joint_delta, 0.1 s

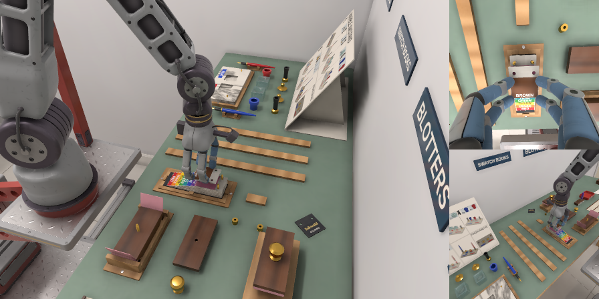R joints -22 11 138 0 31 112, 617 129 922, 1 0 -100, 0 -100 0, 34, tips 18 -23 146, 18 27 147, -18 27 146, -18 -26 147. Torso joints 384. Base. Camera 845 -433 1498, -22 73 -65, 96 29 0

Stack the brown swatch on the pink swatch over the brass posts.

R501503497500500499485t500509497i500485496m500487496r500516496 B500500500
